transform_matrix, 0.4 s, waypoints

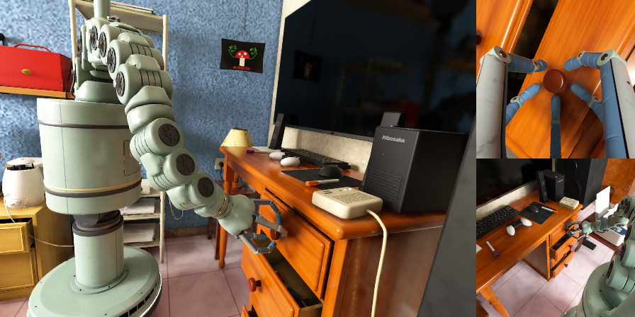R 615 -192 64, 69 50 -53, 69 -23 68, 48, tips 0 -30 191, 28 -9 192, 18 24 192, -18 24 192, -28 -9 192. Camera 509 -774 383, -1 98 -20, 100 3 8
matrix: -0.222 0.693 0.686 0.615 0.836 -0.227 0.500 -0.192 0.502 0.684 -0.529 0.064; gripper: 0.048; thumb: 0.000 -0.030 0.191; index: 0.028 -0.009 0.192; middle: 0.018 0.024 0.192; ring: -0.018 0.024 0.192; little: -0.028 -0.009 0.192

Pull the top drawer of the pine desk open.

matrix: -0.219 0.690 0.690 0.621 0.839 -0.227 0.494 -0.189 0.498 0.687 -0.529 0.061; gripper: 0.047; middle: 0.018 0.025 0.192; ring: -0.018 0.025 0.192
